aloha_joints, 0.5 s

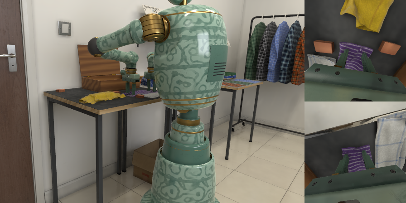R joints 90 39 -110 114 -131 83 145, 405 -157 815, -1 0 -100, -100 0 1, 41. L joints 82 20 -100 104 99 -95 25, 406 42 816, 0 0 -100, 100 -1 0, 41. Torso joints 301. Base. Camera -647 1052 1094, 64 -74 -22, -75 -66 4
[1.427, 0.350, -1.737, 1.810, 1.734, -1.659, 0.437, 0.37, 1.568, 0.677, -1.916, 1.989, -2.287, 1.450, 2.536, 0.37, 0.301, 0.000, 0.000, 0.000]

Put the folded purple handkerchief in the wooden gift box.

[1.416, 0.347, -1.739, 1.800, 1.723, -1.653, 0.430, 0.37, 1.564, 0.677, -1.918, 1.987, -2.289, 1.448, 2.536, 0.37, 0.301, 0.000, 0.000, 0.000]
